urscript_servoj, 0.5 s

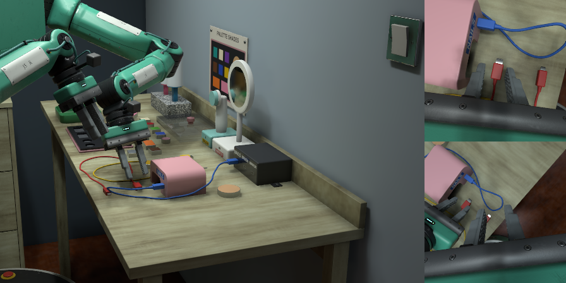R joints 61 50 -70 139 46 -98 82, 471 -187 171, 50 0 -87, -5 -100 -2, 28. L joints 66 17 -94 108 38 -72 48, 516 -82 42, 41 -28 -87, -73 -67 -13, 31. Torso joints 627. Base. Camera 1085 -1416 578, -26 92 -30, 96 28 2
servoj([1.0645, 0.8747, -1.2161, 2.4338, 0.7994, -1.7080, 1.4355]) # right
rq_move(191) # right
servoj([1.1567, 0.2959, -1.6341, 1.8879, 0.6702, -1.2616, 0.8365]) # left
rq_move(184) # left
set_torso([0.627])
set_base([0.000, 0.000, 0.0000])

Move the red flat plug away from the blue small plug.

servoj([1.0663, 0.8742, -1.2148, 2.4341, 0.8021, -1.7097, 1.4356]) # right
servoj([1.1305, 0.3121, -1.6538, 1.8571, 0.6985, -1.1488, 0.7773]) # left
rq_move(186) # left
set_torso([0.626])
set_base([0.000, 0.000, -0.0004])
